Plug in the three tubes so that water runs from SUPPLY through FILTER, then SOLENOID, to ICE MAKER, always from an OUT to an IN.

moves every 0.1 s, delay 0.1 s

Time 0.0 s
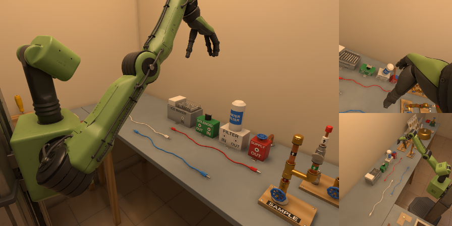C523 R531522449500600500588500548096t515488623i521606624m504606625r487607622e479526396

hold
R500498500
R500494500e500494500
R500488500e501488500
R500482500e501482500
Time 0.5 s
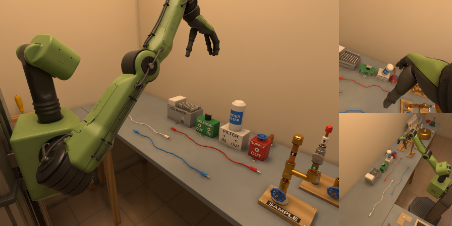C523 R531521449500600500588500548096t515488623i521606624m504606625r487607622e479525396

R500477500e498477499
R500472500e496473498
R500471501e496472498
R500474501e498475499
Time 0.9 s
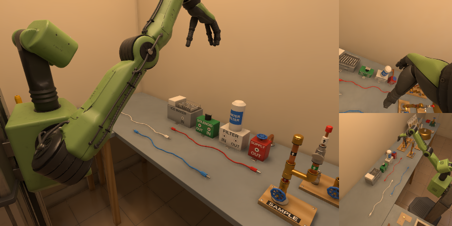C523 R531510449501600500588499548096t515488623i521606624m504606625r487607622e478515396

R501475501e499476499
R501476501e500477500
R501476501e500477500
R501475501e499477500
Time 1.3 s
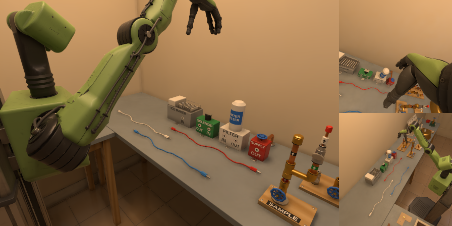C523 R531500449501600500588499548096t515488623i521606624m504606625r487607622e478505395

R501476501e499477500
R500475501e499477500
R500475501e500477500
R501476501e500477500
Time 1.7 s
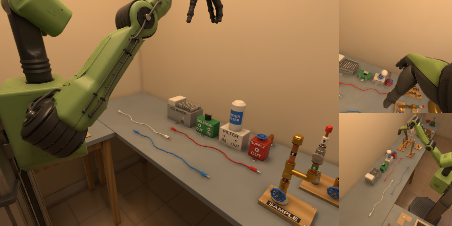C523 R531489449501600500588499548096t515488623i521606624m504606625r487607622e478492395

R501477501e500477500
R501476501e500477500
R500477501e500478500
R500481501e503481502
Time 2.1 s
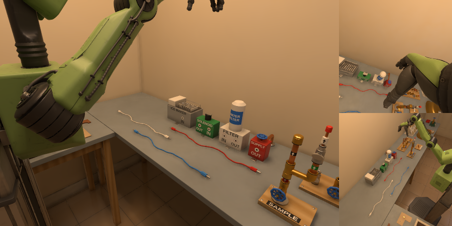C523 R531479449501600500588499548096t515488623i521606624m504606625r487607622e478483395

R500487501e504488502
R501494500e502494501
hold
hold
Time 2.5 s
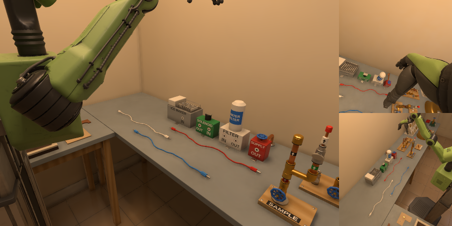C523 R531476450500600500588500548096t515488623i521606624m504606625r487607622e479479396

hold
R499499500
hold
Rm500497500
Ri498500500m500480498r500487501
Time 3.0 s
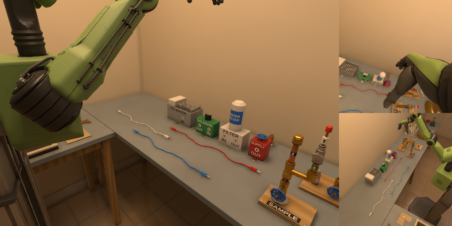C523 R531476450500600500588500548096t515488623i521606624m504606625r487607622e479479396

Ri496500500m501453483r500460494
Ri495500500m502444459r502439468
Rm502460454r503449451
Ri498500500m501484467r503475453
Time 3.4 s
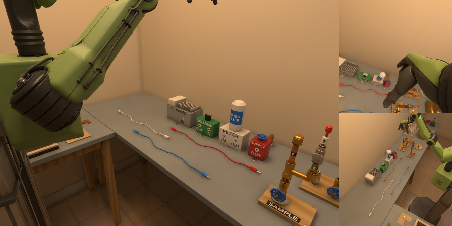C523 R531476450500600500588500548072t515488623i516605624m505546588r489545593e479479396

Rm501497486
Rr500501491
Rt500501500i500498500r500501497
R509501497502501500500t500510501i500490501r500500499
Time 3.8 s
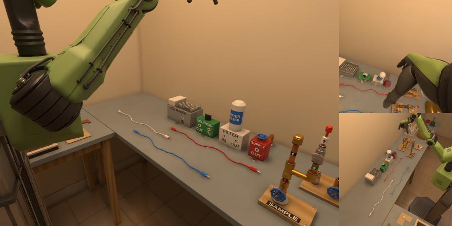C523 R531476450500600500588500548071t515488623i516605624m506543575r490541567e479479396

R522504493504502500500t500513501i500488501
R535510488506503500500t500514499i499485494
R543516484506503500500t500512493i500486488
R546521481506504500500t500513486i501487483
